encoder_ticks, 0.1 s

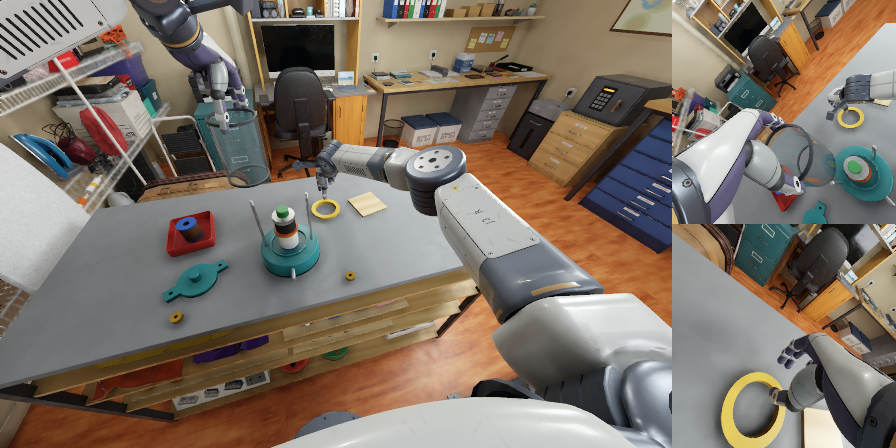R joints 89 13 -114 41 84 -42 42, 796 -153 56, 0 0 -100, 100 -4 0, 38, tips 15 20 124, 24 73 125, 7 73 125, -10 41 66, -21 39 60. L joints 115 23 -86 77 84 -81 42, 632 55 403, 0 1 -100, -97 24 0, 92, tips 15 5 124, 24 -101 125, 6 -102 125, -10 -43 56, -22 -42 51. Torso joints 674. Base. Camera 128 -21 568, 68 -18 -71, -26 -97 0
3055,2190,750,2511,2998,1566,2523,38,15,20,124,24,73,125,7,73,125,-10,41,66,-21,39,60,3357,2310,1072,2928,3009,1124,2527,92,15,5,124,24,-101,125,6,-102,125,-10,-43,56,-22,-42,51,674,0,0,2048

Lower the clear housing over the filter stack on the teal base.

3056,2191,749,2512,2997,1567,2525,38,15,20,124,24,74,125,7,73,125,-10,41,66,-21,39,60,3380,2270,1041,3007,2982,1086,2726,77,16,-19,126,23,-89,128,6,-92,126,-11,-42,56,-21,-42,51,674,0,0,2048
